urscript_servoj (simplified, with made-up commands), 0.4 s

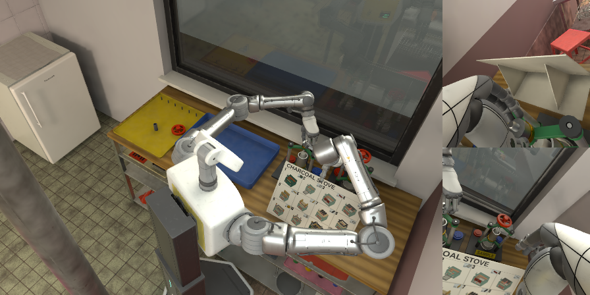R joints 81 65 -39 116 -104 102 -117, 533 -178 1255, 0 0 -100, 100 0 0, 104, tips 9 -10 133, 25 112 135, 6 113 135, -11 113 131. L joints 79 38 -60 63 115 -83 -67, 728 116 1048, 0 1 -100, 28 96 1, 29, tips 15 -29 134, 25 -74 135, 7 -74 135, -11 -43 70. Torso joints 770. Base. Camera -354 -675 2407, 39 55 -74, 82 -58 -1
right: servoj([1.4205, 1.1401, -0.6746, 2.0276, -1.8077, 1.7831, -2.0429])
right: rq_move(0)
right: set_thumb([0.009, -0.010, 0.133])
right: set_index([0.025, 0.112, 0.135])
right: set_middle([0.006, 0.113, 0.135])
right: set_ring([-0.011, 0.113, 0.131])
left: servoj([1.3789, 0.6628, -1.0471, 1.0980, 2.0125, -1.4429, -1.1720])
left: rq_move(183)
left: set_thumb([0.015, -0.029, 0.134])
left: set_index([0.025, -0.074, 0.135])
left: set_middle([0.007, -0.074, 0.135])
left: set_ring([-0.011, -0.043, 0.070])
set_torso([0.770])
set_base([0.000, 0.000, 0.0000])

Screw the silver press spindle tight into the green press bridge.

right: servoj([1.4200, 1.1409, -0.6748, 2.0290, -1.8083, 1.7831, -2.0426])
right: set_middle([0.007, 0.113, 0.135])
left: servoj([1.3663, 0.7235, -1.0787, 1.2096, 2.0015, -1.3175, -1.0225])
left: rq_move(235)
left: set_thumb([0.018, -0.055, 0.126])
left: set_index([0.024, -0.062, 0.132])
left: set_middle([0.006, -0.061, 0.131])
left: set_ring([-0.011, -0.043, 0.066])
set_base([0.000, 0.000, -0.0002])
